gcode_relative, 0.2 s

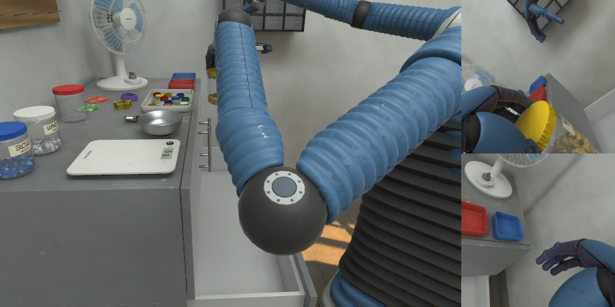R 823 4 675, 0 0 -100, 100 0 0, 116, tips 15 -27 139, 23 111 142, 6 111 142, -11 111 137. L 615 350 603, 29 -18 -94, -79 51 -34, 78, tips 14 4 145, 23 -90 142, 6 -90 142, -10 -84 137. Camera -31 1040 823, 59 -68 -43, -75 -66 1

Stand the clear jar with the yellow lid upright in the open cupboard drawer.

T2 G91 G1 X-11.5 Y-26.8 Z-34.9 A-0.2 B0.0 C-1.4 S63.4
T2 M100 (ring) -0.8 -1.7 0.8
